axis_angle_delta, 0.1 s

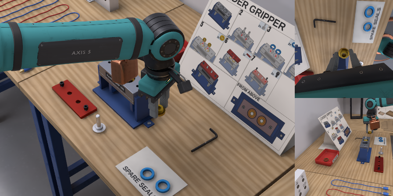R 523 -112 119, 0 1 -100, -97 -26 -1, 33. Camera -18 -731 956, 45 56 -70, 77 -63 0

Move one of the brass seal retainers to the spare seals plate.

position: -5.1 -3.4 -2.7; rotation: -0.88 0.46 -0.09 0.5; gripper: 2.3
